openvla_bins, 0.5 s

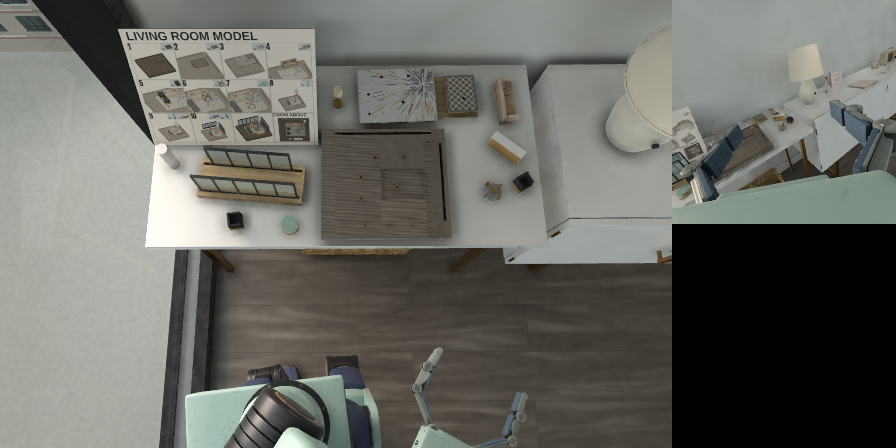R 244 248 835, 48 -83 30, 88 45 -16, 138. Base. Camera 1172, 0 -27 -96

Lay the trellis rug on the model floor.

128 128 128 128 128 128 255 172 88 128
